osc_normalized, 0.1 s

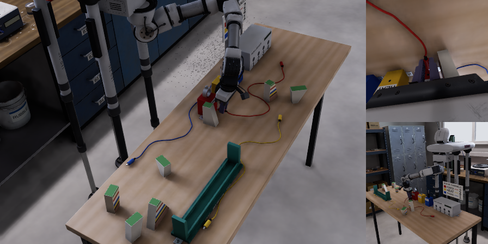R 638 -119 52, -17 1 -98, -9 -100 0, 12. Base. Camera 1175 -1479 1296, -35 66 -67, 91 42 -6

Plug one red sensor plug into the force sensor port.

[-0.012, 0.005, 0.000, 0.000, 0.000, -0.007, 1.00, 0.000, 0.000, 0.000]
